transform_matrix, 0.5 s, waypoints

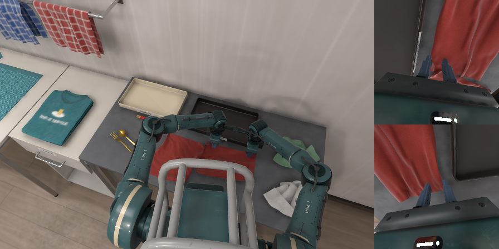R 554 -87 43, 0 -1 -100, 100 5 0, 29. L 547 83 44, 0 0 -100, -100 -6 0, 27. Base. Camera -62 -16 1122, 52 21 -83, 33 -94 -3
right matrix: -0.046 0.999 0.001 0.554 0.999 0.046 -0.006 -0.087 -0.006 0.000 -1.000 0.043; gripper: 0.029
left matrix: 0.056 -0.998 0.004 0.547 -0.998 -0.056 -0.004 0.083 0.004 -0.004 -1.000 0.044; gripper: 0.027
base: 0.000 0.000 0.000

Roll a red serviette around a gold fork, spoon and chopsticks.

right matrix: -0.047 0.999 0.001 0.553 0.999 0.047 -0.005 -0.086 -0.005 0.001 -1.000 0.016
left matrix: 0.055 -0.998 0.004 0.545 -0.998 -0.055 -0.004 0.081 0.004 -0.004 -1.000 0.017
